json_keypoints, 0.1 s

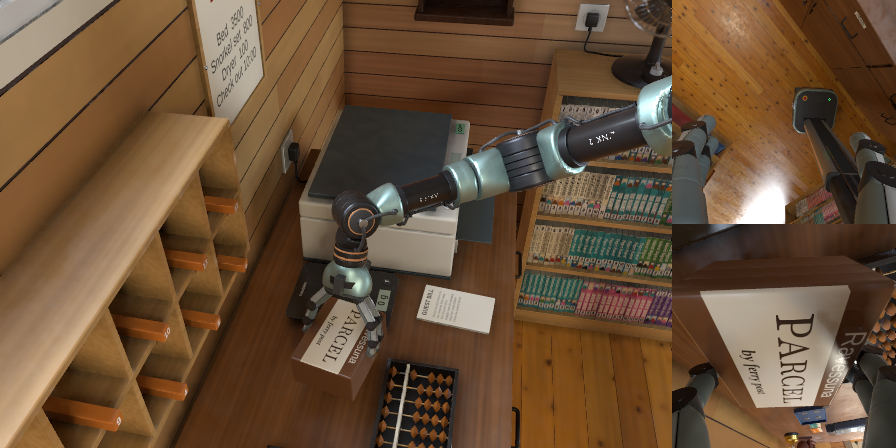R 500 -520 115, 30 23 -92, -54 84 3, 114, tips 0 -67 146, 12 65 147, -12 64 147. L 314 325 462, 0 0 -100, 0 -100 0, 126, tips 0 75 145, 12 -74 147, -12 -74 147. Camera 886 135 1026, -39 -66 -65, -85 53 -3
{"right": {"points": [463.0, -548.0, 226.2, 536.1, -576.4, 113.2, 463.1, -463.9, 117.4], "thumb": [0.0, -66.7, 146.3], "index": [11.5, 64.8, 146.6], "middle": [-11.5, 64.4, 146.9]}, "left": {"points": [314.7, 325.0, 582.4, 314.4, 252.1, 462.3, 314.4, 398.2, 462.5], "thumb": [0.0, 75.1, 145.4], "index": [11.5, -74.1, 146.5], "middle": [-11.5, -74.1, 146.5]}}

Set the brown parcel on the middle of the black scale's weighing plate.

{"right": {"points": [455.2, -554.3, 234.3, 518.9, -587.9, 121.3, 470.4, -479.0, 124.5], "thumb": [0.0, -34.1, 149.2], "index": [11.5, 38.5, 149.4], "middle": [-11.5, 35.1, 148.8]}, "left": {"points": [314.6, 325.0, 582.4, 314.4, 252.1, 462.3, 314.4, 398.2, 462.4]}}
